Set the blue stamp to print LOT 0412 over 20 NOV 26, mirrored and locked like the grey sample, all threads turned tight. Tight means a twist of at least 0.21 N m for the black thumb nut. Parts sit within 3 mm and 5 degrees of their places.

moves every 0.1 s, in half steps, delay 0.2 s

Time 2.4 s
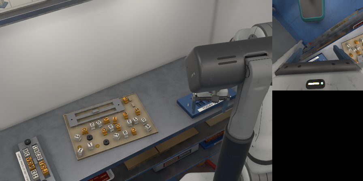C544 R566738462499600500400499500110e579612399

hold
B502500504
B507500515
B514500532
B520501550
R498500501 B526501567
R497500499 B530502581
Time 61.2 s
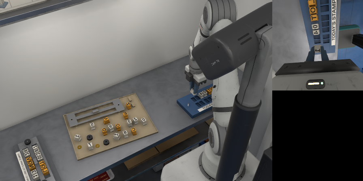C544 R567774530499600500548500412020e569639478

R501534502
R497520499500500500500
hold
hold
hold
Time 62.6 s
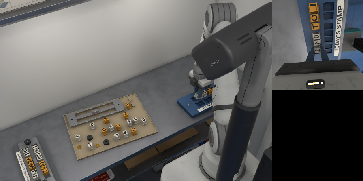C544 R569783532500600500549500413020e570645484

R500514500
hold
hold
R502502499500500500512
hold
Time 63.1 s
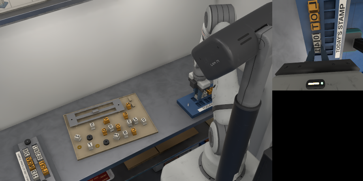C544 R569785532500600500550500413020e570647486

hold
hold
R500496500
R500480500
R495462498
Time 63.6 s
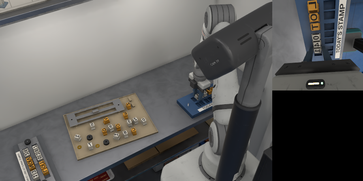C544 R569786531500600500549500413032e570647486

R470448488500496500500
R441444475500494500500
R414456463500490500500
R395474457500488500500
R387486454500488500500
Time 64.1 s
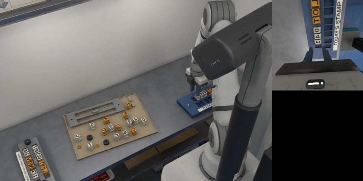C544 R561774528500600501552500415032e564637477

R386494452498486501500
R386498452499484503500
R387500454499484503500
R386500452500484500500
R386500452500484500500
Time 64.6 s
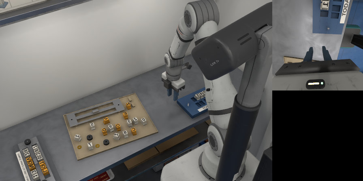C544 R530772515500600500563500423032e546634469

R386500452499482503500
R386500452499482503500
R385500455500482500500
R385500453500482500500
R386500452499482503500
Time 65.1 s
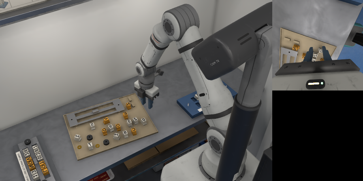C544 R499772502500600500575500434032e528636461

R389500453499484503500
R387500454501484502500
R385500453501484502500
R386500452498484501500
R389502453498484501500
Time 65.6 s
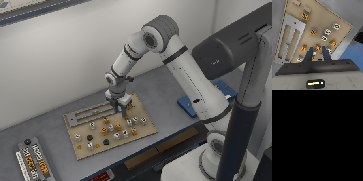C544 R468772489500600501585501447032e512642452

R389504453501486502500
R389508453501486502500
R394516455498488501500
R406526461498490501500
R434534474501494502500
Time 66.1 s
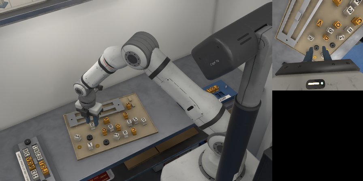C544 R437773477500600500591500460032e497654445

R464538486501496502500
R487530495
R497518499
R500508500
hold
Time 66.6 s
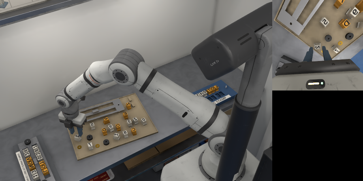C544 R425781472500600500593500464032e490663443

hold
R500498500
hold
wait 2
R500512500
R500526500500498500500
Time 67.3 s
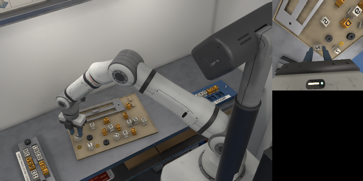C544 R424782471499600500593501464032e490663444

R500528500
R502520499
R502510499
hold
hold
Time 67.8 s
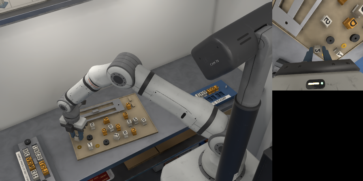C544 R425788471499600500593501464032e488667444

hold
R499498498500500500468
hold
hold
hold
hold
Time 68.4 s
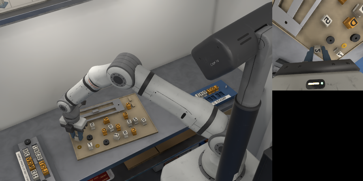C544 R424788471499600500593501464021e488667444

hold
R500490500
R500472500
R509446505500502500500
R525424510500504500500
